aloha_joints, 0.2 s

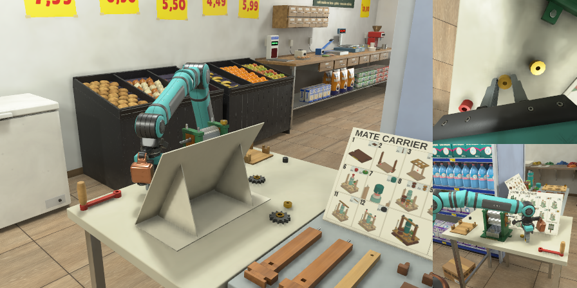R joints 40 25 80 0 75 -4, 704 -535 842, 0 -1 -100, 58 82 -1, 27. Base. Camera 1889 -863 1401, -85 42 -31, 44 90 0
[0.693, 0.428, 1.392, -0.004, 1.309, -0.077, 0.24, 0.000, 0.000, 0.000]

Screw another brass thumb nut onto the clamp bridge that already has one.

[0.693, 0.420, 1.353, -0.004, 1.357, -0.078, 0.00, 0.000, 0.000, 0.000]
